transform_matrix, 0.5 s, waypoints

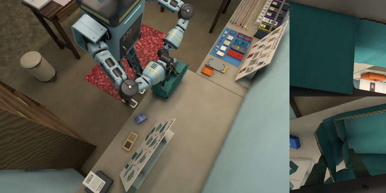R 407 -150 110, 10 -36 -93, 9 93 -36, 44. L 447 48 24, 69 -5 -72, 9 100 2, 3. Base. Camera 598 -639 1120, -23 33 -92, 86 52 -3
right matrix: -0.991 0.085 0.100 0.407 0.043 0.931 -0.363 -0.150 -0.124 -0.355 -0.926 0.110; gripper: 0.044
left matrix: -0.714 0.094 0.694 0.447 0.082 0.995 -0.051 0.048 -0.695 0.020 -0.719 0.024; gripper: 0.003
base: 0.000 0.000 0.000

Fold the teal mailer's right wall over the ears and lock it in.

right matrix: -0.990 0.089 0.106 0.403 0.102 0.987 0.122 -0.234 -0.094 0.132 -0.987 0.135
left matrix: -0.708 0.099 0.700 0.446 0.094 0.995 -0.046 0.049 -0.700 0.033 -0.713 0.017; gripper: 0.000
